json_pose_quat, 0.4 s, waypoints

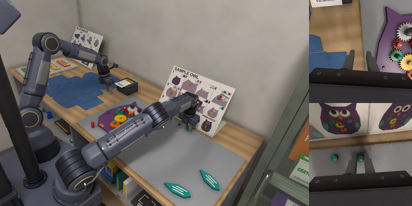R 721 -252 25, 21 0 -98, 1 -100 0, 17. L 562 265 112, 21 -4 -98, -17 -99 0, 29. Base. Camera -141 -694 799, 65 53 -55, 67 -74 7
{"right": {"position": [0.721, -0.252, 0.025], "rotation": [0.001, -0.995, -0.002, -0.104], "gripper": 0.017}, "left": {"position": [0.562, 0.265, 0.112], "rotation": [0.010, 0.991, -0.086, 0.105], "gripper": 0.029}, "base": [0.000, 0.000, 0.000]}

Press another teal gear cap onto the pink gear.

{"right": {"position": [0.716, -0.245, 0.060], "rotation": [0.001, -0.995, -0.003, -0.105], "gripper": 0.000}}
